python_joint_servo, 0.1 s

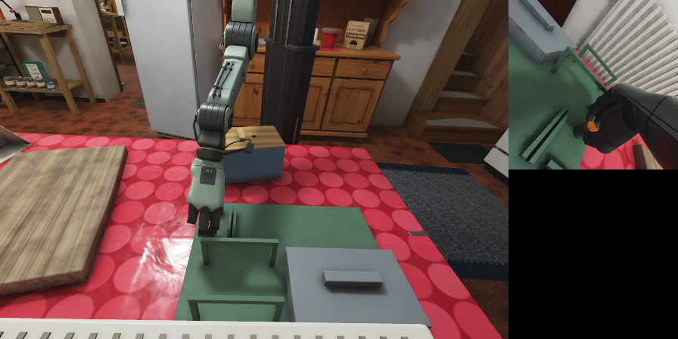R joints -52 25 51 0 -37 -15, 482 518 66, 16 -6 -98, 44 90 1, 18, tips 20 36 148, 31 74 150, 8 73 150, -14 49 76. Torso joints 805. Base. Camera 600 904 539, -43 -67 -60, -86 50 5
arm.servo_j([-0.901, 0.437, 0.886, -0.008, -0.644, -0.270])
arm.gripper.move(0.018)
arm.move_thumb(0.020, 0.036, 0.148)
arm.move_index(0.031, 0.074, 0.150)
arm.move_middle(0.008, 0.073, 0.150)
arm.move_ring(-0.014, 0.049, 0.076)
torso.move(0.805)
base.move(0.000, 0.000, 0.000)

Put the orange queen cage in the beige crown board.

arm.servo_j([-0.901, 0.422, 0.946, -0.008, -0.688, -0.271])
arm.gripper.move(0.003)
arm.move_thumb(0.021, 0.050, 0.145)
arm.move_index(0.030, 0.066, 0.148)
arm.move_middle(0.007, 0.066, 0.147)
arm.move_ring(-0.014, 0.049, 0.074)
